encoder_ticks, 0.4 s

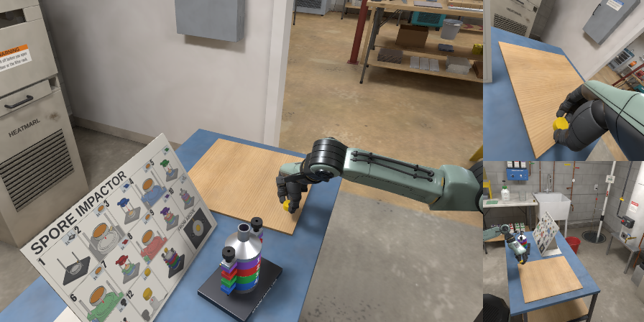R joints -51 -10 109 -34 -84 65, 398 226 874, 0 0 -100, 97 -26 0, 23, tips 19 35 149, 31 76 150, 7 77 150, -13 49 72. Torso joints 778. Base. Camera -191 699 1520, 72 -39 -57, -46 -89 3
1465,1932,3293,1661,1095,2793,23,19,35,149,31,76,150,7,77,150,-13,49,72,778,0,0,2048

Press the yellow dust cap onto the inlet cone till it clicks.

1361,1960,3393,1684,1011,2688,8,21,58,142,29,64,146,7,67,146,-13,51,68,778,0,0,2048
